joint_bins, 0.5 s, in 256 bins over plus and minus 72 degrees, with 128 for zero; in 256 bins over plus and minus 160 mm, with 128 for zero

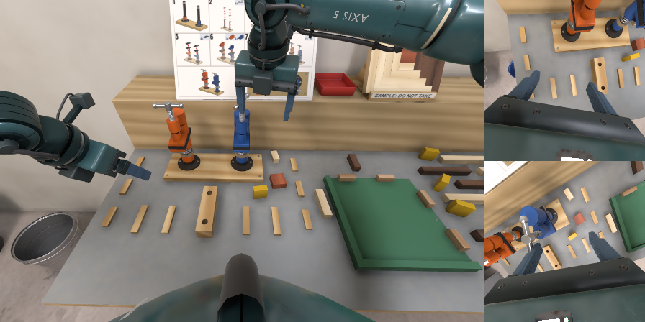R joints 109 18 -94 84 -84 91 81, 518 -51 267, 21 -4 -98, -27 -96 -1, 90. L joints 98 77 -94 133 -105 67 39, 418 253 182, 46 -18 -87, -35 -94 0, 91. Torso joints 369. Base. Head 0 44. Camera 112 0 501, 72 0 -69, 0 -100 0

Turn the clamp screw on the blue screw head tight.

124 118 127 100 126 127 110 211 128 128 128 128 128 128 128 210 128 128 128 128 128 128
